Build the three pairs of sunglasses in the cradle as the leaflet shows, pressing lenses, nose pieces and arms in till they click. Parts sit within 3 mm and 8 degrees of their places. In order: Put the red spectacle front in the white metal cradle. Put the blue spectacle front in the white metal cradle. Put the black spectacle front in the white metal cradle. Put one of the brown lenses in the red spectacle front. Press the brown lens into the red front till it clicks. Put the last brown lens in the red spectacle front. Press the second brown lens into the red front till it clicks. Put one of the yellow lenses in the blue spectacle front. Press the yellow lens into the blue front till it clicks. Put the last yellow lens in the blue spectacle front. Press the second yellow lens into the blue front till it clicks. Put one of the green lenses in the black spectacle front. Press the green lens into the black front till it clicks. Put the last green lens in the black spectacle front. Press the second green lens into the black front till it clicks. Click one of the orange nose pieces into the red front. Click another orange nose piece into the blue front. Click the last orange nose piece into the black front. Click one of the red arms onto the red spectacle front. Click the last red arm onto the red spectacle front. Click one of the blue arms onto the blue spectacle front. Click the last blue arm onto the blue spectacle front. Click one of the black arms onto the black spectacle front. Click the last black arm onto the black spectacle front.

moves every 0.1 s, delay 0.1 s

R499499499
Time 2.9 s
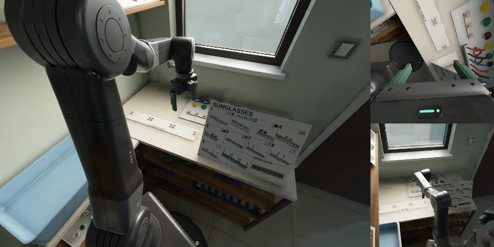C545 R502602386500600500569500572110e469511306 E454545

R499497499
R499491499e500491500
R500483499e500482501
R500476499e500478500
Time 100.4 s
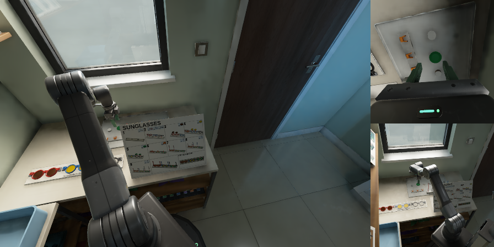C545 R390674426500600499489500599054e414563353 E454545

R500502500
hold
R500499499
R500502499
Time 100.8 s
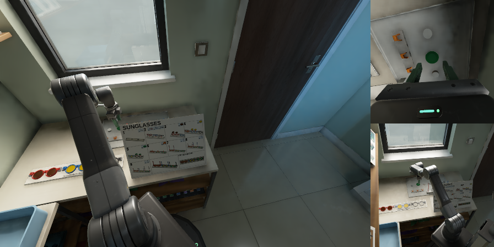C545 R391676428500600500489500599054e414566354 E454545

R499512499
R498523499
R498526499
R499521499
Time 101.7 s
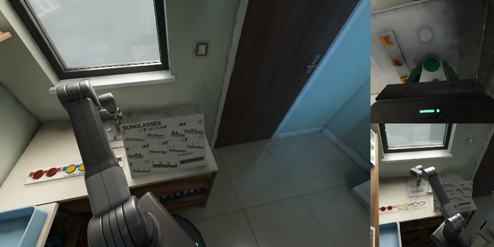C545 R390688429500600500489500599054e412573357 E454545

hold
hold
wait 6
R500498498
hold
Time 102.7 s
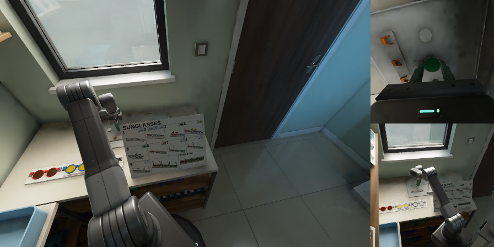C545 R390688428500600500489500599043e412573357 E454545

R500499498
hold
hold
R500487499
R500474497
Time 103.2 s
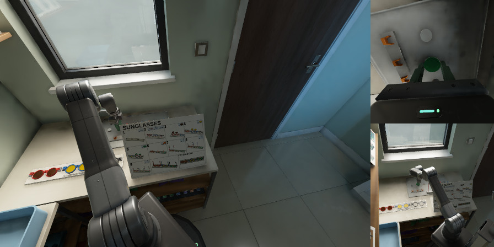C545 R390687428500600500489500599043e412573357 E454545

R500466490
R499467481
R497477467500499500500
R497491453500498499500
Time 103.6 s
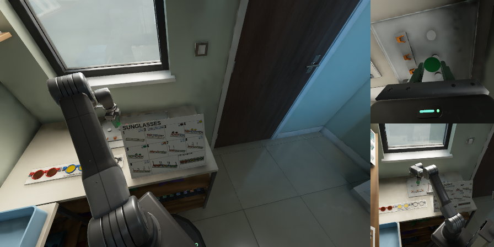C545 R389675424500600500489500599043e413562352 E454545

R496500443500498499500
R496504440499498500500
R496506439499497500500
R496506438500497500500
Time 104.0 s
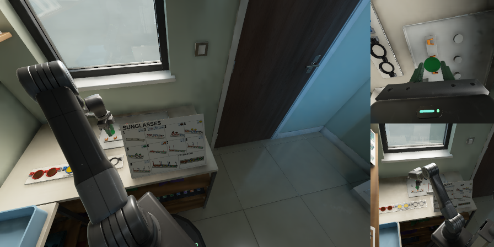C545 R387674399500600500485500599043e410547338 E454545

R496505438500497500500
R496506439499497500500
R496509443499497500500
R497512450
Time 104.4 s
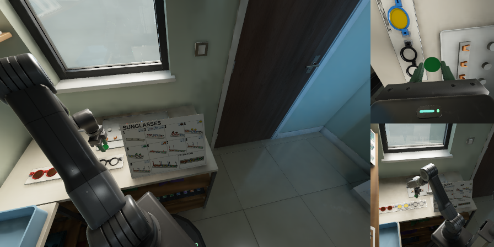C545 R386677375500600500481500598043e407541329 E454545

R498515465
R499515481
R500510493
hold
